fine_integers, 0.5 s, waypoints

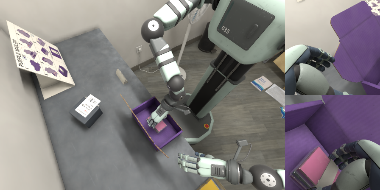R 459 44 830, 3 1 -100, 99 10 3, 57, tips 13 2 104, 18 72 106, 3 72 106, -11 72 102. L 474 238 978, 13 -56 -82, -85 37 -38, 66, tips 13 -1 105, 18 -79 105, 3 -80 105, -11 -81 102. Base. Camera 651 198 1510, -27 -43 -86, -85 53 0
45879,4398,82966,20891,23186,441,5711,1292,244,10445,1764,7215,10567,298,7215,10557,-1063,7223,10234,47402,23815,97798,14324,-24420,8523,6563,1265,-143,10484,1770,-7943,10545,319,-7990,10499,-1085,-8103,10214,0,0,0

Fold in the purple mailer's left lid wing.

45704,4354,87122,20912,23180,456,7111,1290,-331,10445,1765,8004,10568,297,8055,10557,-1065,8078,10235,48827,26214,92822,17398,-15538,13009,6881,1265,77,10451,1766,-8036,10527,317,-8031,10498,-1090,-8083,10216,-12,1,0
